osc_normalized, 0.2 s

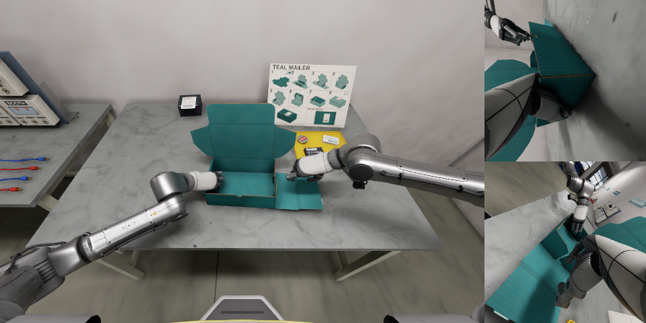R 532 -210 102, 26 4 -97, 3 100 5, 27, tips 15 20 122, 17 81 123, 7 47 80, -11 43 71. L 587 131 28, 70 7 -71, -6 100 4, 4, tips 19 -52 133, 24 -72 134, 7 -73 135, -11 -73 131. Base. Head 0 49. Camera 130 -1 670, 65 0 -76, 0 -100 0

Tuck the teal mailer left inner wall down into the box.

[0.038, -0.121, -0.071, 0.046, 0.225, 0.013, 0.47, 0.000, 0.000, 0.000, 0.000, 0.000, 0.000, 0.000, 0.000, 0.000, 0.000, 0.000, 0.000, 0.000, 0.000, 0.000, 0.000, 0.000, 0.000, 1.00, 0.000, 0.000, 0.000, 0.000, 0.000, 0.000, 0.000, 0.000, 0.000, 0.000, 0.000, 0.000, 0.000, 0.000, 0.000, 0.000, 0.000]
